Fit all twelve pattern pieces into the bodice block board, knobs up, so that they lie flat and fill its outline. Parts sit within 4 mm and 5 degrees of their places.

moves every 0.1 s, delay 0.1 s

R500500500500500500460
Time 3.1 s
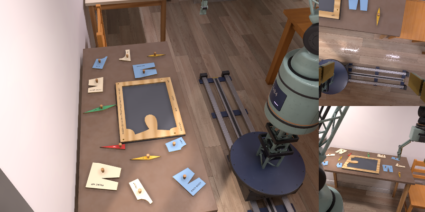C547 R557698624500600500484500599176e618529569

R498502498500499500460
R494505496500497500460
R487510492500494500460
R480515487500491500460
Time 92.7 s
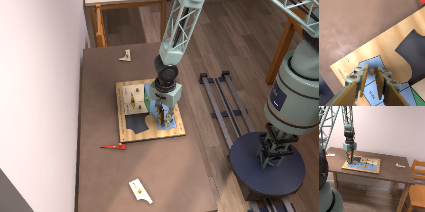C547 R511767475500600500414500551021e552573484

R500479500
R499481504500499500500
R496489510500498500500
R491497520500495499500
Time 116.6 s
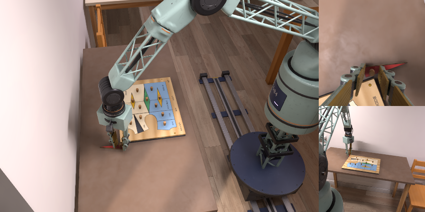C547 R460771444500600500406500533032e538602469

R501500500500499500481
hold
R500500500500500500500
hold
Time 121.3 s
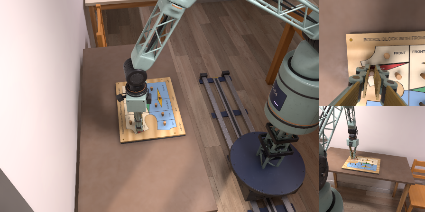C547 R481768468500600500501500600012e543585483

hold
hold
hold
R500499500
R500495500
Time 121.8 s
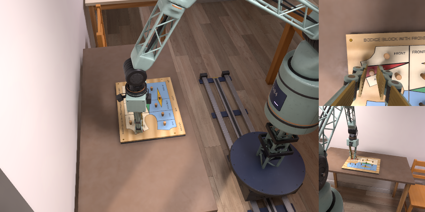C547 R480768468500600500501500600026e543585483

R500489500
R500480500
R501473500
R506467502
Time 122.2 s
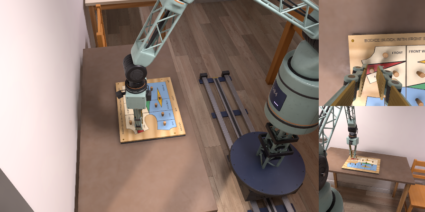C547 R481762468500600500501500600026e546582484

R512464503
R522462505
R530463507
R538465509
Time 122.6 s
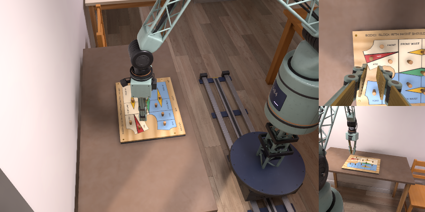C547 R486748469499600500501500600026e555568486

R544470510
R547479511
R549487511
R548494511
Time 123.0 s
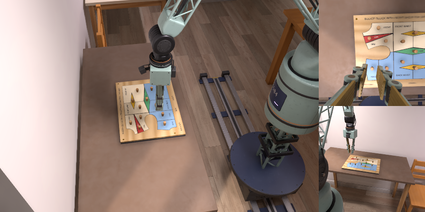C547 R507734474498600499501501600026e570552489

R546498511
R540500510
R534501508
R525501505
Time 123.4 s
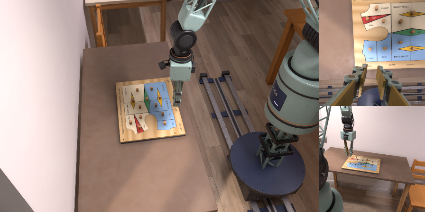C547 R526733479498600499501501600026e579544491

R515501503
R507500502
R503500501
hold
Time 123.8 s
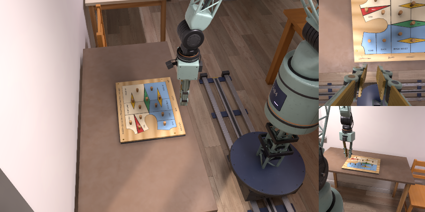C547 R532733480499600500501500600026e581542492

hold
hold
hold
hold
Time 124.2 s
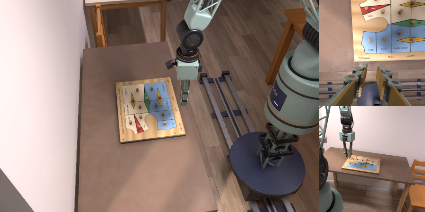C547 R532733480500600500501500600026e581542492

hold
hold
hold
hold
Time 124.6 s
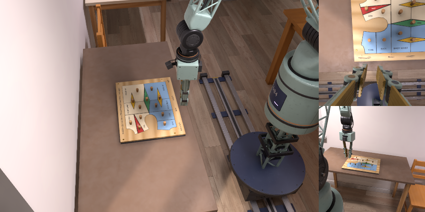C547 R532733480500600500501500600026e581542492

hold
hold
hold
hold
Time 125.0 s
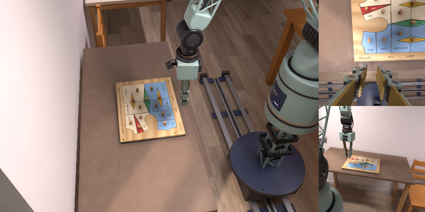C547 R532733480500600500501500600026e581542492

done
